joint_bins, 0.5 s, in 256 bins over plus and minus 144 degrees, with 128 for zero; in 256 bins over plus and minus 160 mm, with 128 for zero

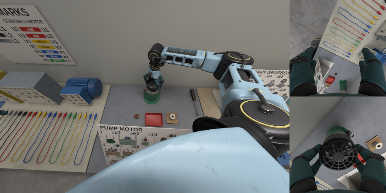R joints 69 57 -79 99 -102 85 21, 479 -266 174, -1 0 -100, -93 -37 1, 76, tips 19 -44 131, 19 48 131, -19 47 131, -19 -45 131. L joints 136 82 -123 113 -80 100 29, 400 383 353, 0 0 -100, 100 0 0, 112, tips 19 66 131, 19 -66 131, -19 -66 131, -19 66 131. Torso joints 847. Base. Head -26 57. Camera 117 -30 683, 48 -24 -84, -43 -90 0

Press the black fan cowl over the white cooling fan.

128 128 128 128 128 128 128 222 128 87 134 127 185 143 127 185 143 127 72 145 128 128 128 128 128 128 128 255 128 128 128 128 128 128 128 128 128 128 128 128 128 128 128 128 128 128
